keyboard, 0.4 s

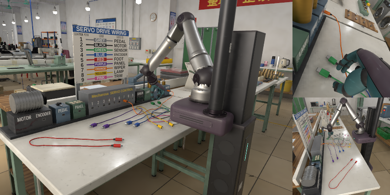R 78 347 1357, -11 98 16, 83 0 56, 28, tips 15 24 124, 24 67 125, 6 68 125, -10 40 66, -22 39 60. Base. Camera 403, 1 25 97, 100 -4 0

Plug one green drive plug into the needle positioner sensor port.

> f1 x23 thumb 0 9 -2 index 0 -3 0 middle 0 -3 -1 ring 0 0 -2 little 1 0 -1
